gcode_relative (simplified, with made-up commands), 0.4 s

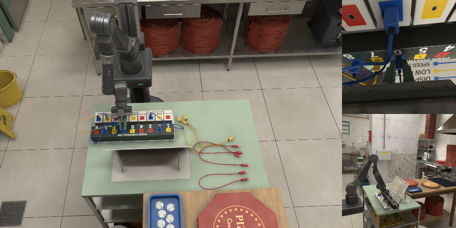R 537 -28 84, 67 0 -75, 0 100 0, 14. Base. Camera 1491 225 1536, -58 1 -81, 3 100 -1

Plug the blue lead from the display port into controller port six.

G91 G1 X0.1 Y0.0 Z0.1 A-0.2 B0.5 C0.0 S28.9
